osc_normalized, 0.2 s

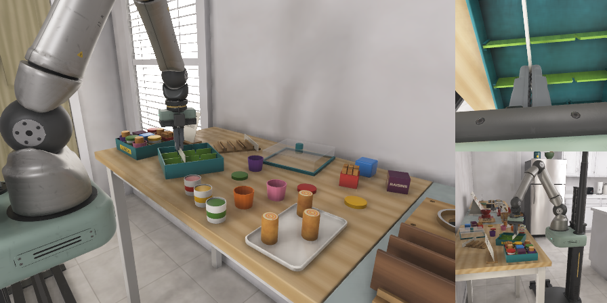R 422 112 73, 1 3 -100, 92 -38 0, 2. Base. Camera -38 -638 339, 63 71 -31, 74 -67 -1

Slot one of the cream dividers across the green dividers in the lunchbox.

[-0.003, 0.005, -0.007, -0.025, 0.014, -0.001, 1.00, 0.000, 0.000, 0.000]
